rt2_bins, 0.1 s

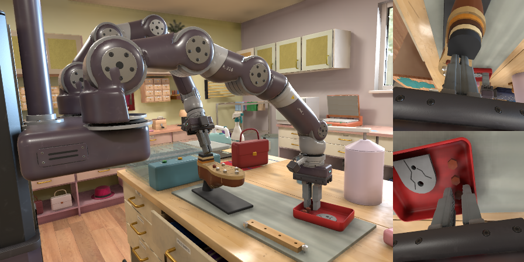R 594 -252 837, 1 0 -100, -20 98 -1, 16. L 445 66 975, -4 -51 -86, 100 -8 0, 2. Base. Camera -96 -712 1178, 53 83 -14, 84 -54 -5

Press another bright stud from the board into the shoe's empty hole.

0 128 128 131 128 128 128 187 128 128 129 128 128 128 238 128 128 128
